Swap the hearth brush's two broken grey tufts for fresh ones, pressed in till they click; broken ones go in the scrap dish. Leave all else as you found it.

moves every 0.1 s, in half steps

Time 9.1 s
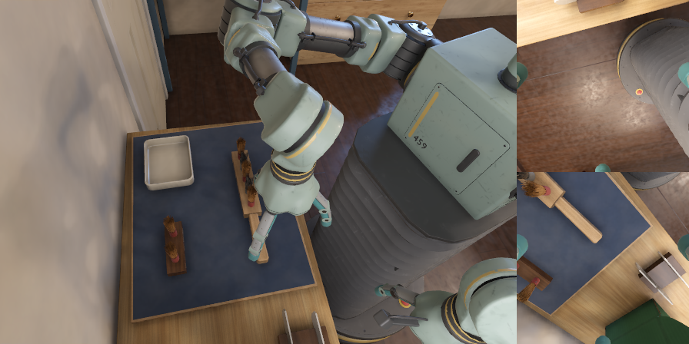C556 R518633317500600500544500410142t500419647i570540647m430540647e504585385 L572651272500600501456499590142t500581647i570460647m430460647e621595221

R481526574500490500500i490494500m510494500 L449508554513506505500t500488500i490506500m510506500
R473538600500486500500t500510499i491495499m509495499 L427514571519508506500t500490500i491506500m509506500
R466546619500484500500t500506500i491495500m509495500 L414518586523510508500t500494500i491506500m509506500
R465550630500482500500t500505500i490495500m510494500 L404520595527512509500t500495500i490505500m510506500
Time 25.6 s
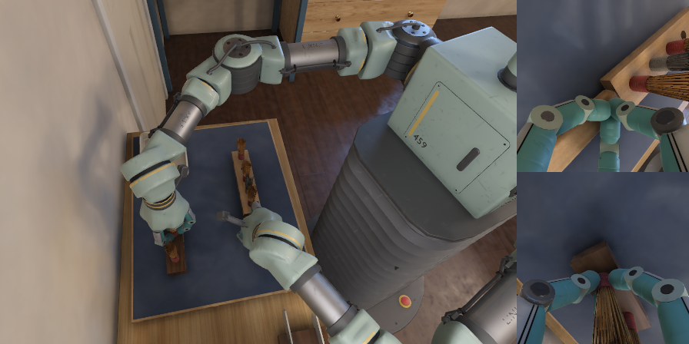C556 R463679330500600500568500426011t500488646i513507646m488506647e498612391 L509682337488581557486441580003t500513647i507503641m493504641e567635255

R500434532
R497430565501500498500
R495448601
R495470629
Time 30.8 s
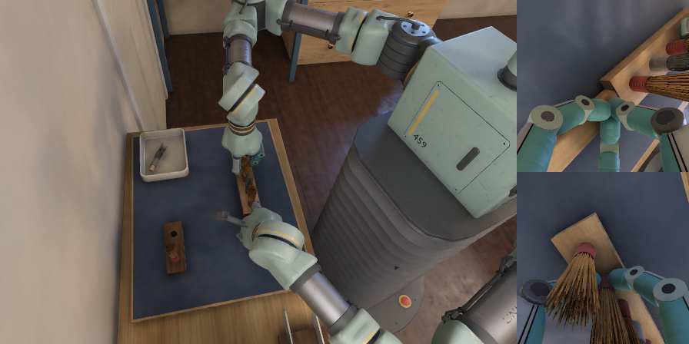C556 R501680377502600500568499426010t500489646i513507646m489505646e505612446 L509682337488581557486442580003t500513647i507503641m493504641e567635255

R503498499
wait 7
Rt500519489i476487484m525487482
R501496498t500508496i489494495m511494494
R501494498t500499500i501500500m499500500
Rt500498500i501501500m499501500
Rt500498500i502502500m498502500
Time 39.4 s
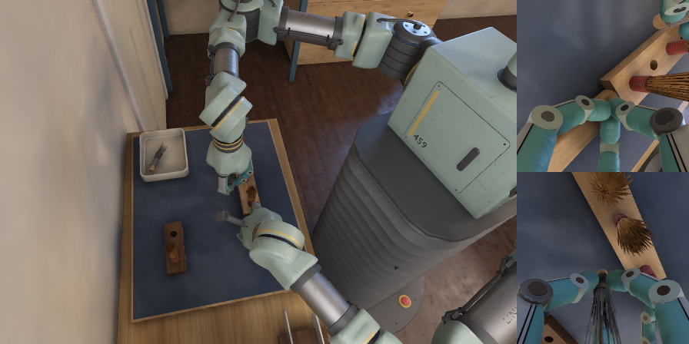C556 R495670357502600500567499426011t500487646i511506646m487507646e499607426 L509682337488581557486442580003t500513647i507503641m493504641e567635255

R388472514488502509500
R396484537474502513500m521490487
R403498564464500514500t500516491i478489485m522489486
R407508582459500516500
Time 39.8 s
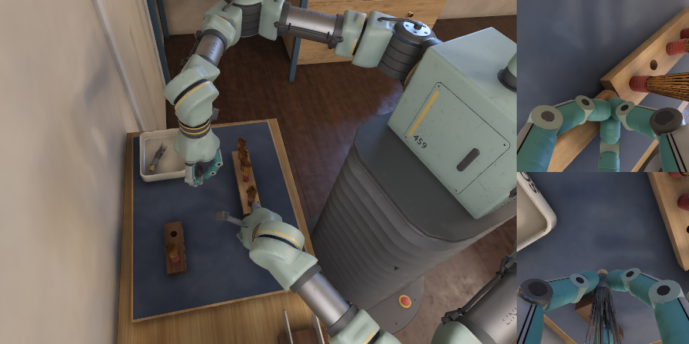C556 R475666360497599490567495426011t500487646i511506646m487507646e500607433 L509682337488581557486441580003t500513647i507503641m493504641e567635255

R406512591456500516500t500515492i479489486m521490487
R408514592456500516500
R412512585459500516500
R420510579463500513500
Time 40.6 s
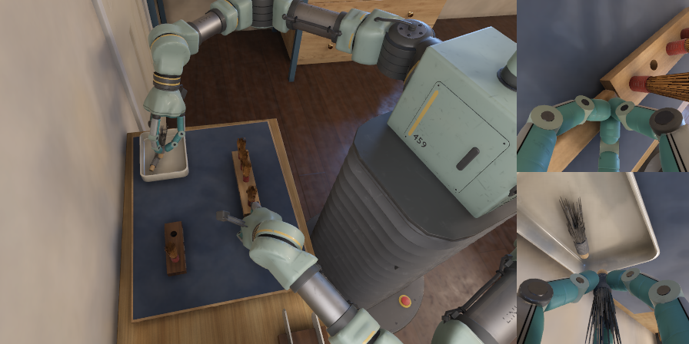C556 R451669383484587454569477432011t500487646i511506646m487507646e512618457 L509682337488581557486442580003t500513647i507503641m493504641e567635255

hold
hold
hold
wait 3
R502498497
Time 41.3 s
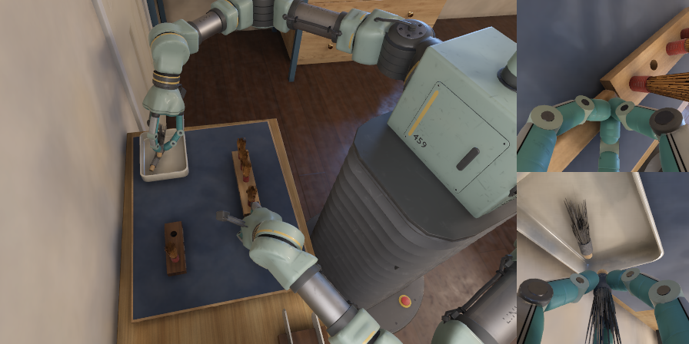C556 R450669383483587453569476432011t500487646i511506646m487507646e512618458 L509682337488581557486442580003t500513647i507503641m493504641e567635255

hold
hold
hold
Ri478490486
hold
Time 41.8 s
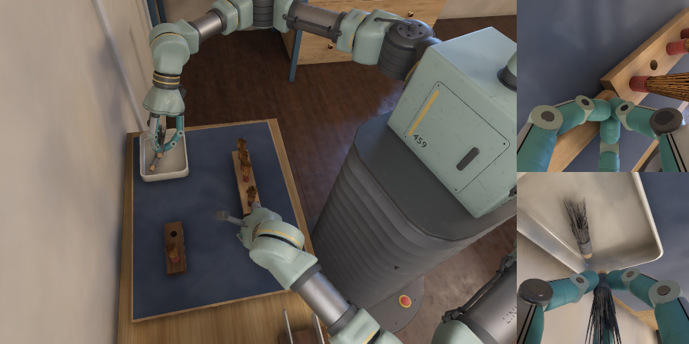C556 R450669383484587453569476432011t500487646i511506646m487507646e512618458 L509682337488581557486442580003t500513647i507503641m493504641e567635255

R503498499
hold
R502506497
R500518493
R498534487e492508486 Lm502490503
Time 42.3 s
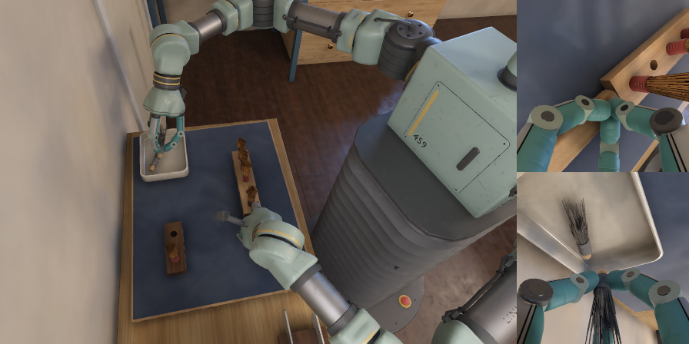C556 R450670383483587453569476432011t500487646i510506646m487507646e512618458 L509682337488581557486442580003t500513647i507503641m493504641e567635255

R496546484
R496546486
R497540489t500514493i480491488m519491489
R498524492t500506497i491496495m509496495
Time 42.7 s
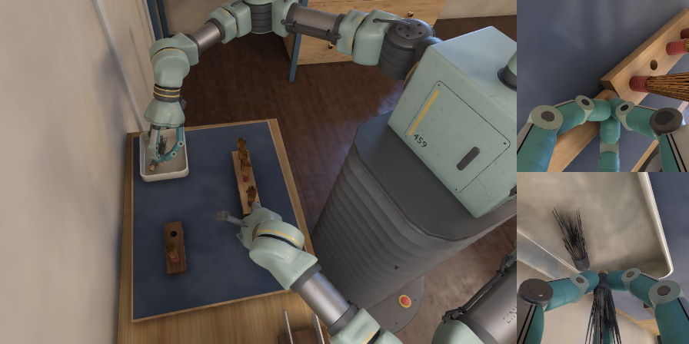C556 R449677381484587453569476432011t500487646i510506646m487507646e511621456 L509682337488581557486442580003t500513647i507503641m493504641e567635255

Rt500499500i501500500m499500500
Rt500498500i501501500m499501500
Rt500497500i502501500m498501500
Rt500497500i503502500m497502500
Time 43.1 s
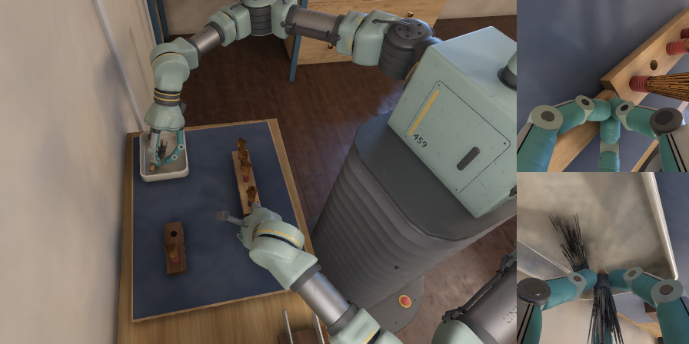C556 R449679380484587453569476432016t500484646i513507647m485509646e511621455 L509682337488581557486442580003t500513647i507503641m493504641e567635255

Rt500491500i510506500m492505500
Rt500491500m493504500
Ri507504500m496503500
Rt500497500
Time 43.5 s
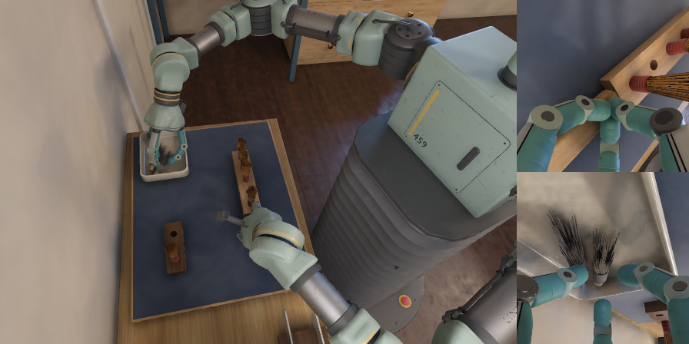C556 R449679380484587453569476432034t500475646i522513647m478513646e511621455 L509682337488581557486442580003t500513647i507503641m493504641e567635255

hold
hold
R501482498
R502462497
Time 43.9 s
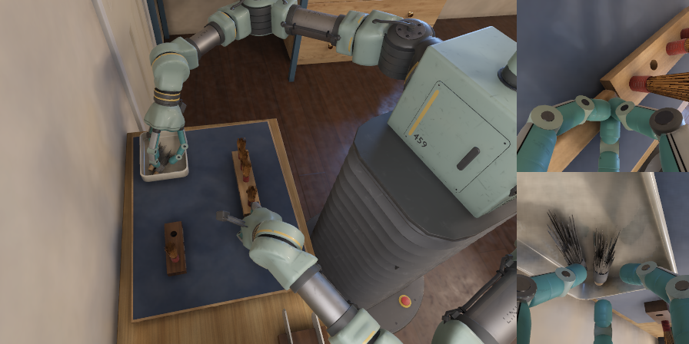C556 R449679380484587453569476432036t500474646i523513647m478513646e511621455 L509682337488581557486442580003t500513648i507503641m493504641e567635255

R505432487
R510416471503500499500
R516422444515498495500
R522440421528498491500
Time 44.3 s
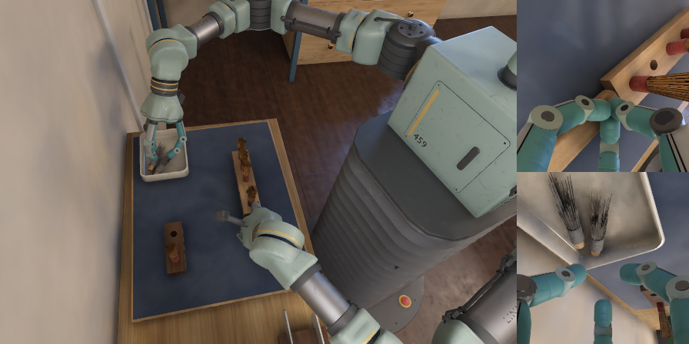C556 R450667377484587454569477432036t500474646i523513647m478513646e509616453 L509682337488581557486442580003t500513647i507503641m493504641e567635255

R528460394539498488500
R533470378543500485500
R536476369545500486500
R538478365545500486500
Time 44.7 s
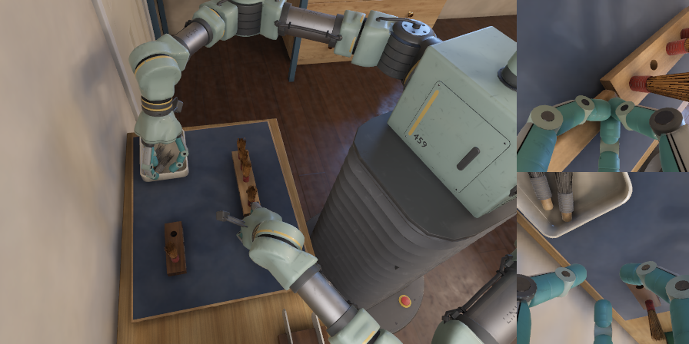C556 R455662359491596474568487428036t500474646i523513647m478513646e500608432 L509682337488581557486442580003t500513648i507503641m493504641e567635255

R536478369545500486500
R534480372543500485500
R533484374531500490500
R531490373517500494500
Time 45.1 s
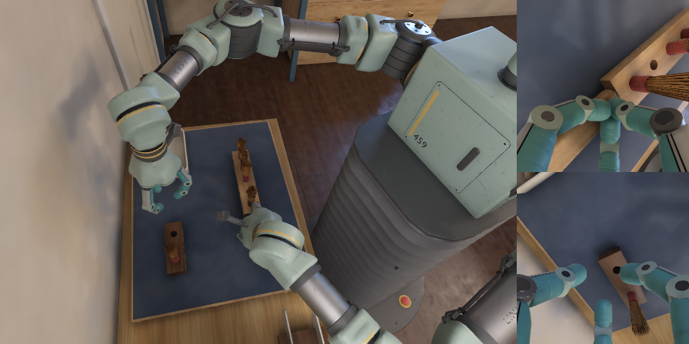C556 R461659339499600498568499427036t500474646i523513647m478513646e498600400 L509682337488581557486441580003t500513648i507503641m493504641e567635255

R529496376
R526498386
R521500411
R516500436
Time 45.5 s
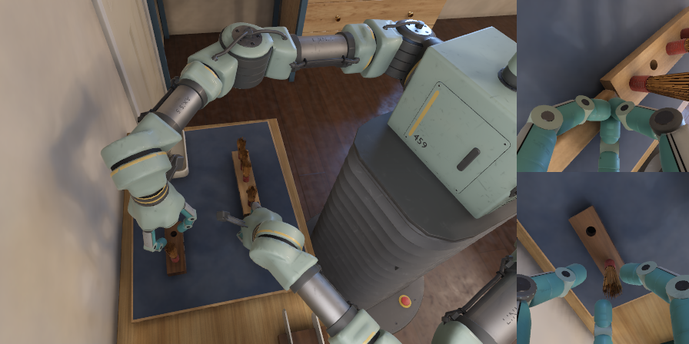C556 R465659320500600501568500427036t500474646i523513647m478513646e502600380 L509682337488581557486441580003t500513648i507503641m493504641e567635255

R508500466
Lm502490503
hold
hold
hold
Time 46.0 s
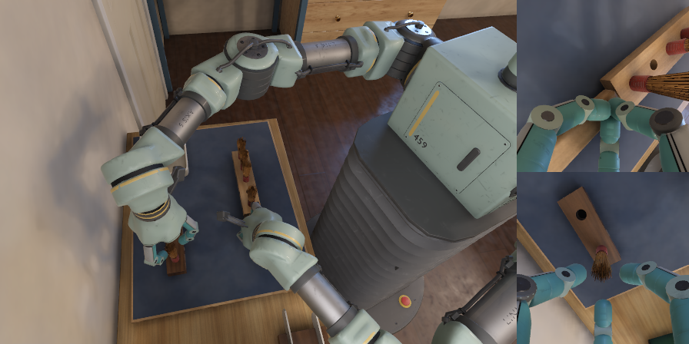C556 R466659315500600500568500427036t500474646i523513647m478513646e503600375 L509682337488581557486441580003t500513648i507503641m493504641e567635255

hold
R501500503
R500500504
hold
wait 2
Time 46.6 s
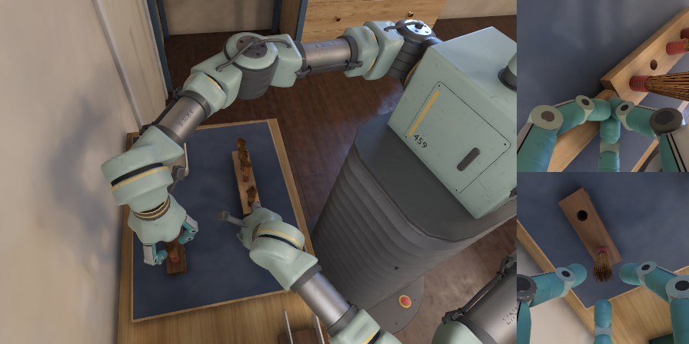C556 R466659315500600500568500427036t500474646i523513647m478513646e503600375 L509682337488581557486441580003t500513648i507503641m493504641e567635255

hold
R501512503
R501530503
R501558503
R502576501
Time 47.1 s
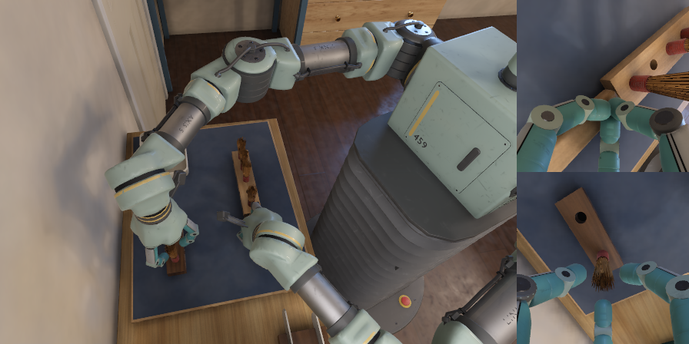C556 R466665316500600500568500427036t500474646i523513647m478513646e503603375 L509682337488581557486441580003t500513648i507503641m493504641e567635255

R502582501
R502578501t500504500i496497500m503498500
R502562501t500505500i495497500m504497500
R502546501t500505500i495497500
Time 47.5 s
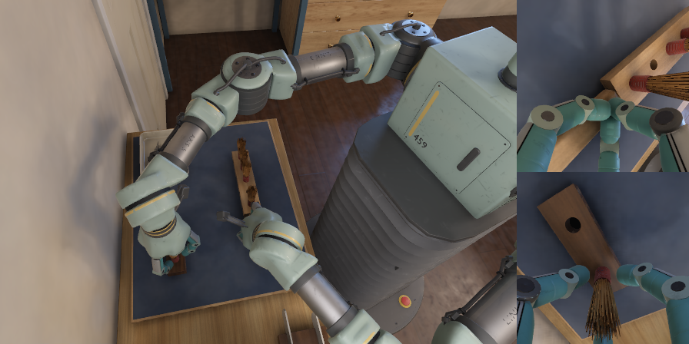C556 R466677316500600500568500427028t500478646i519511647m481511646e502610375 L509682337488581557486441580003t500513648i507503641m493504641e567635255

R502526501t500505500i495497500m504498500
R501512503t500505500i495497500m504498500
Rt500505500i495497500m504498500
Rt500505500i495497499m504497500
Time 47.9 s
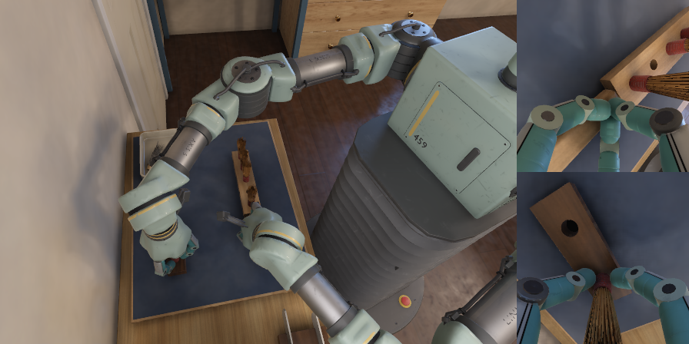C556 R466680316500600500568500427017t500484647i514508647m485509647e502613375 L509682337488581557486441580003t500513648i507503641m493504641e567635255

Rt500505500i495497499m504497500
Rt500503500i495497500m502499500
Rt500508496i489494494m511494494
Rt500516491i479488486m521488486
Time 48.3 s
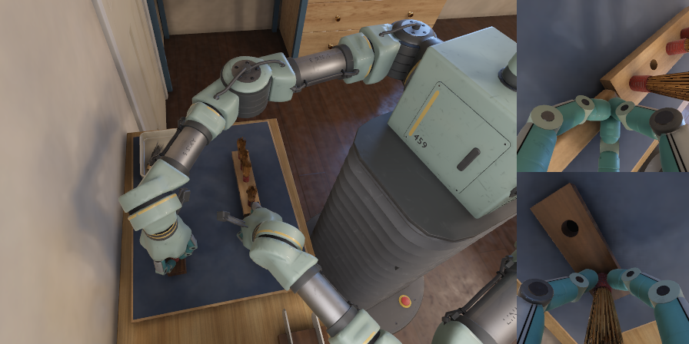C556 R466679316500600500568500427012t500487647i511506647m486508647e502613375 L509682337488581557486441580003t500513648i507503641m493504641e567635255

R502494501t500519489i477487482m524486483
R502478501t500515491i481489486m520488486
R502456508m520488487
R499436530i482490488
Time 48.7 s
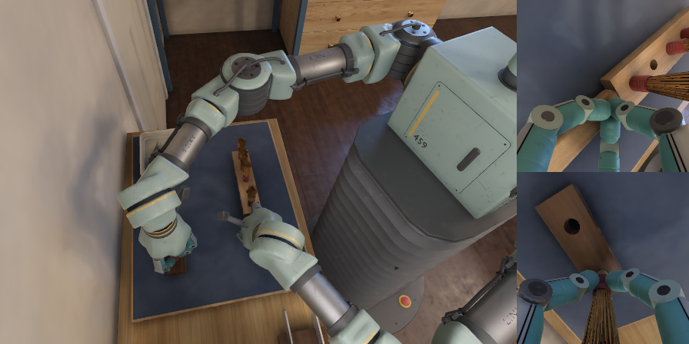C556 R466676316500600500568500427011t500487646i510506646m487507646e502611376 L509682337488581557486441580003t500513648i507504641m493504641e567635255

R498432559
R497446597
R500470625
R507488640499502497500
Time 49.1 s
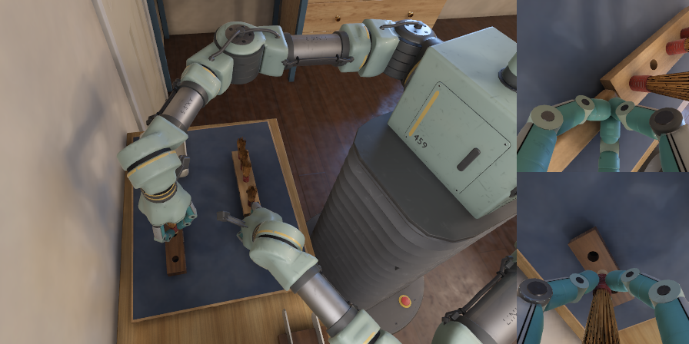C556 R465668328500600500568500427011t500487646i510506646m487507646e499605390 L509682337488581557486441580003t500513648i507504641m493504641e567635255

R522498639
R550504626m521488486
R580510606501500498500t500517491i480489486m522487485
R609516576t500515491i481490487m521488486
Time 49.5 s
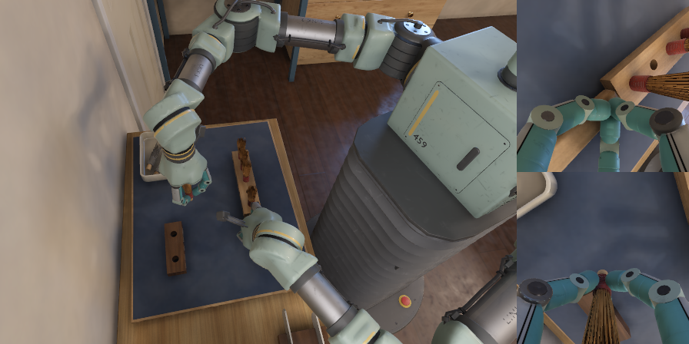C556 R473669351500600500567500426010t500487646i510506646m487507646e497604414 L509682337488581557486441580003t500513648i507503641m493504641e567635255

R624520553t500518490i479488485m523486484
R627522536t500520488i476487482m526485481
R620520527t500521487i475486480m527484479
R601514521t500520488i475486481m527484480
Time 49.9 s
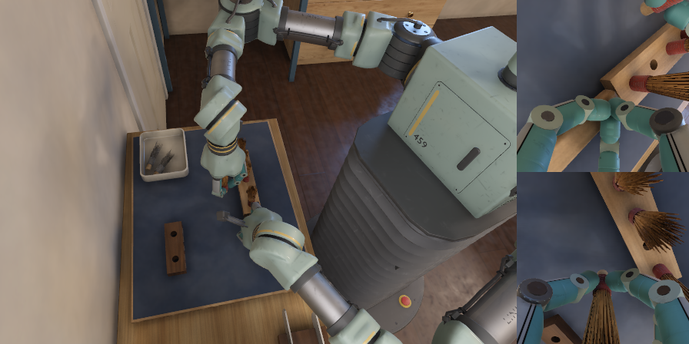C556 R493672357500600500567500426010t500487646i510506646m487507646e499607426 L509682337488581557486441580003t500513648i507503641m493504641e567635255

R583512515t500518489i478488484m524486482
R565508512t500514492i483491489m520488487
R548506509
R531502506
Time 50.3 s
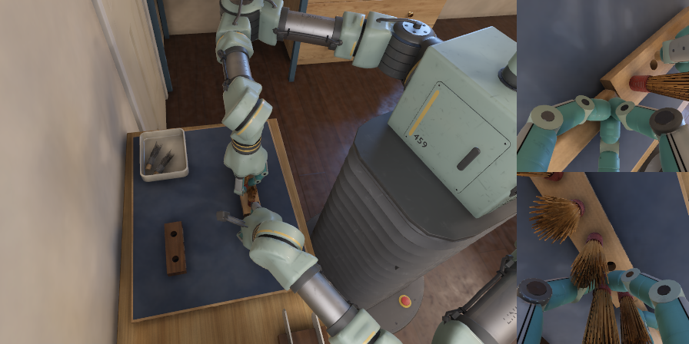C556 R504674359500600500567500426011t500487646i510506646m487507646e499609429 L509682337488581557486441580003t500513648i507503641m493504641e567635255

R515500502501500498500
hold
hold
hold
hold
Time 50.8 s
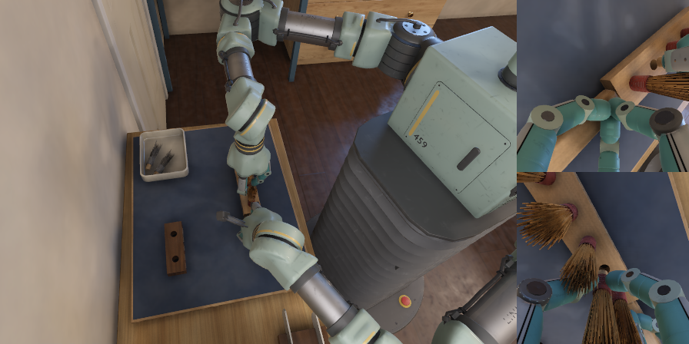C556 R505674359501600500567500426011t500487646i510506646m487507646e499609429 L509682337488581557486441580003t500513648i507503641m493504641e567635255

hold
hold
R501498498
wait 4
R502502501499500497500
R502506501500500496500
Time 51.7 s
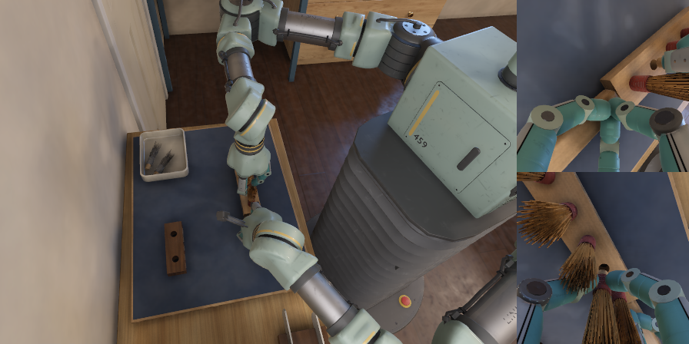C556 R505674359501600500567499426011t500487646i510506646m487507646e499609428 L509682337488581557486442580003t500513648i507503641m493504641e567635255

R502510501501500494500
R502510501
R500512500
R500514500
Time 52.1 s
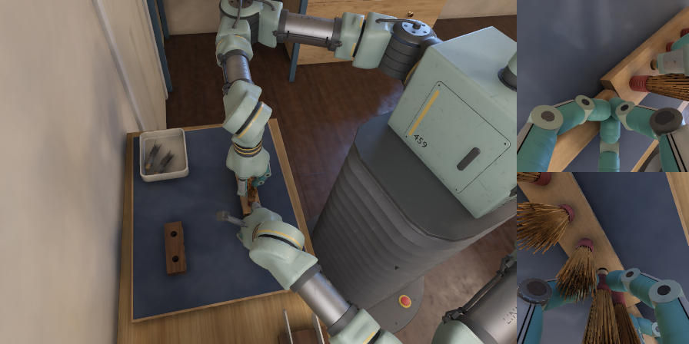C556 R505676359504600501567498426011t500487646i510506646m487507646e499611428 L509682337488581557486441580003t500513648i507503641m493504641e567635255

R502518501499500502500
R503520499498500503500
R503522499
R502524501500500504500
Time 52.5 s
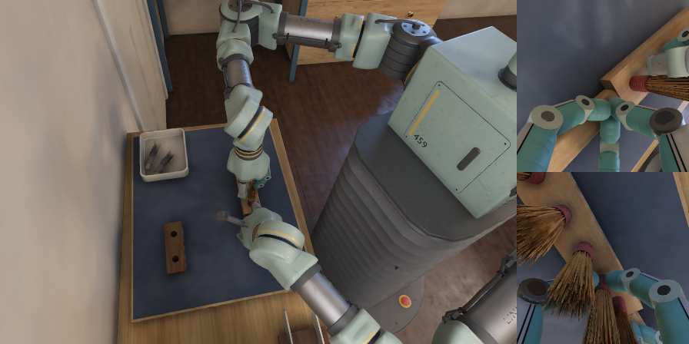C556 R506679359503600500568498426011t500487646i510506646m487507646e499613428 L509682337488581557486442580003t500513648i507503641m493504641e567635255

R500522500
R502524501t499517491i479490487m522485485
R500524500t499519489i477488484m524484482
R500522500t500521488i474485480m526485481
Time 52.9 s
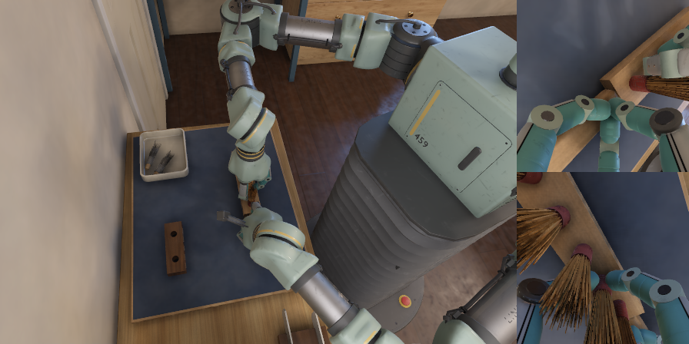C556 R506680359501600500567499426010t500487645i511506645m487507645e499613428 L509682337488581557486442580003t500513648i507503641m493504641e567635255

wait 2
R500510500
R500500500
R500494500
R500492500
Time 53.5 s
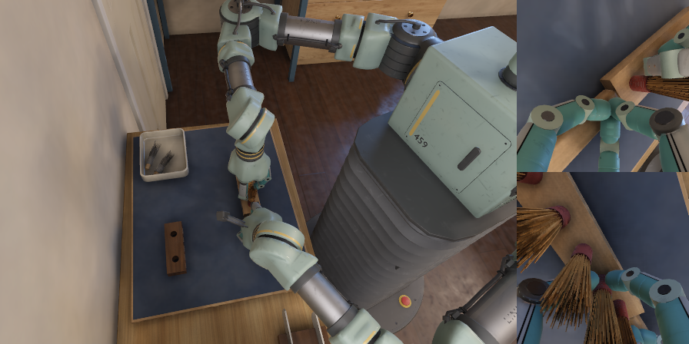C556 R506680359502600501567499426010t500487645i511505645m488507645e499613428 L509682337488581557486441580003t500513648i507504641m493504641e567635255

R500492500
hold
hold
R502498501500500500500
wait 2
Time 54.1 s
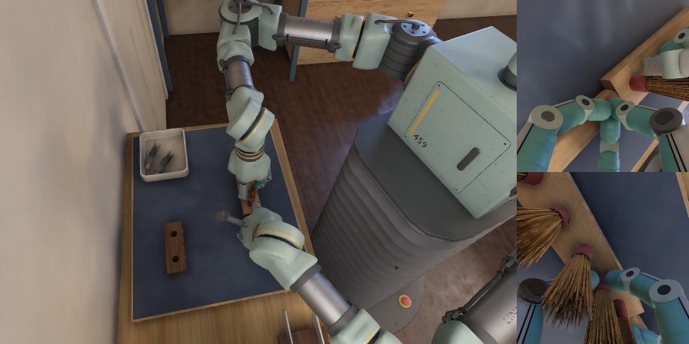C556 R506680359502600501567499426010t500487645i510505645m487507645e499613428 L509682337488581557486442580003t500513648i507504641m493504641e567635255

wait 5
R500498500t500518490i477487484m523487484
R500496500t500508496i490494494m510494494
R500494500t500499500i501500500m499500500
R500494500499500502500t500498500i501501500m499501500
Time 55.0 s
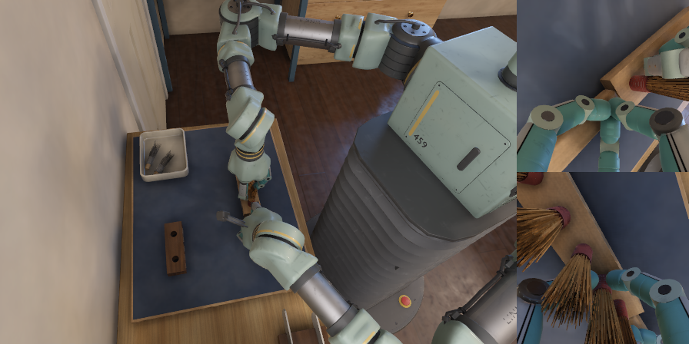C556 R506679359502600501567499426011t500487646i511506646m487508646e499613428 L509682337488581557486441580003t500513648i507503641m493504641e567635255

Rt500497500i502501500m498501500
Rt500497500i503502500m497501500
Rt500490500i509506500m492505500
Ri509506500
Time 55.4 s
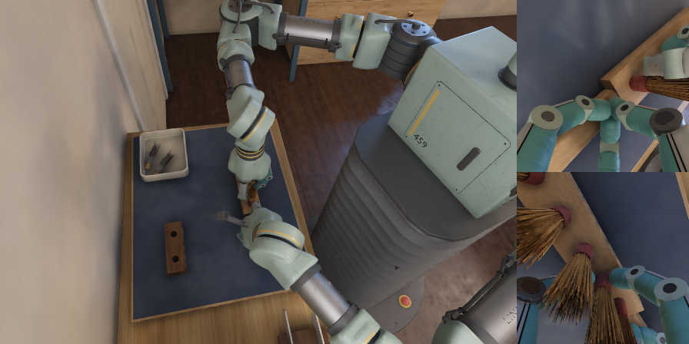C556 R506679359501600500567499426022t500481646i516508646m483510646e499613429 L509682337488581557486442580003t500513648i507503641m493504641e567635255

Rm495503500
Rt500498501
hold
hold
Rm500500501
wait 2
R499496497499500502500
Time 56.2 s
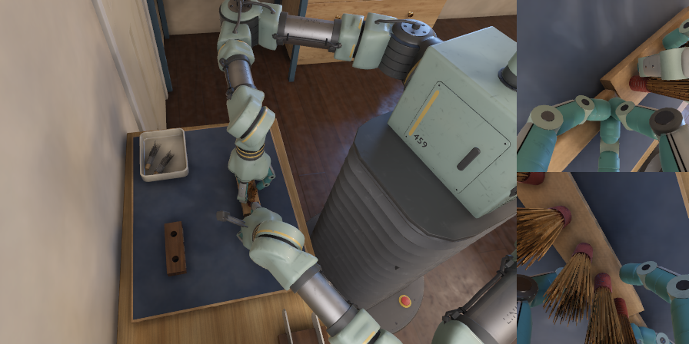C556 R506679359501600500567499426036t500475647i523513646m478513647e499613429 L509682337488581557486442580003t500513648i507504641m493504641e567635255

R499494497
R498490496
R497486498501500503500
R498472499
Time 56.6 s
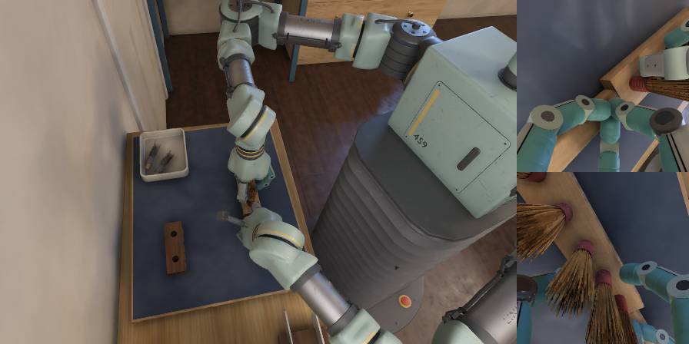C556 R505678359500600500567500426036t500475647i523513646m478513647e499612428 L509682337488581557486442580003t500513648i507503641m493504641e567635255

R500454500 L506520501
R500422500 L506508501
R501394503t500496500i503502501m497502500 L507494504
R500374516t500487500i510506501m490506500 L506478506
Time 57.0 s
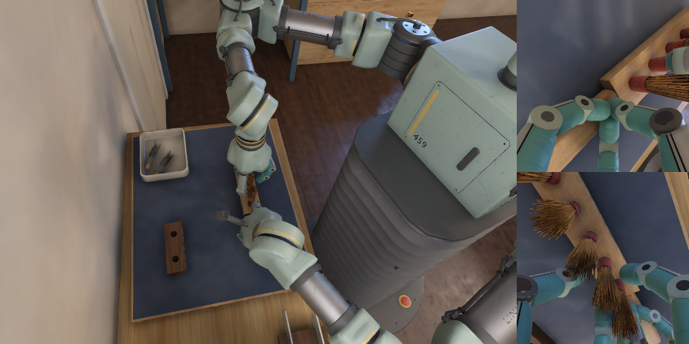C556 R505668359499600500567500426037t500474647i523513646m477513647e499606429 L509682337488581557486442580002t500512647i507502642m493502642e567635255

R501372538 L507462504i499494502m500493502
R502392568i507504500 L508442491t500505500i504491503m494490503
R504420590 L510420478t500519502i517487503m483486503
R505450588 L522402462t500526501i523485502m477485502
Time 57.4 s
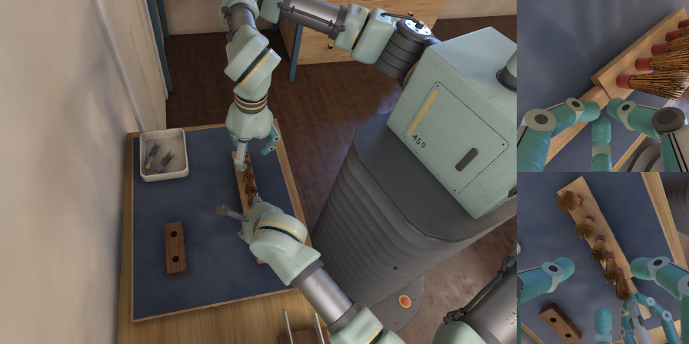C556 R504650368500600500567500426059t500462647i532519647m468519647e503596438 L510674336489582557485442580016t500517647i511491646m488490646e566630254

R504470569 L534390453i520489501
R503484539 L545386445t500509499i511495500m489495500
R503492515 L551394446t500502499m496499500
L545414457i501501500m499501500
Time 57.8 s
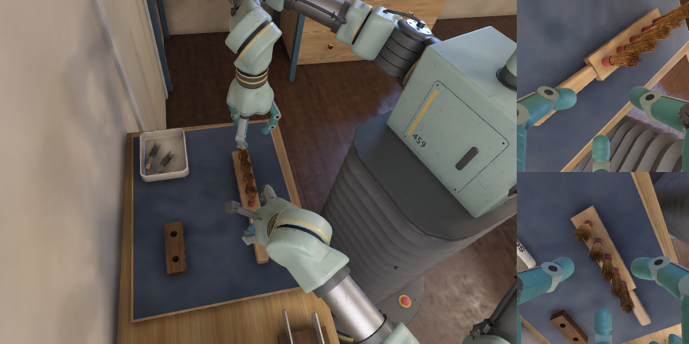C556 R505646377500600500567500426060t500462647i533519647m468519647e507594446 L516657328489582556485442580056t500536647i530481647m470480647e571619246

R503498499500500500500 L535438472t500499500i499501500m501501500
L521464484t500499500m501501500
Li499501500m501501500
Lt500499500m501501500
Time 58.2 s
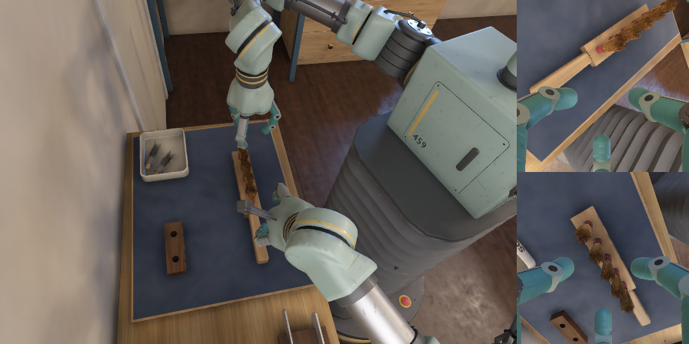C556 R505646377500600500567500426060t500462647i533519647m468519647e507594446 L520649325489582556485442580054t500535647i530482647m470481647e575615242

Lm501501500
L503498499
Lt500499500i499501500m501501500
hold
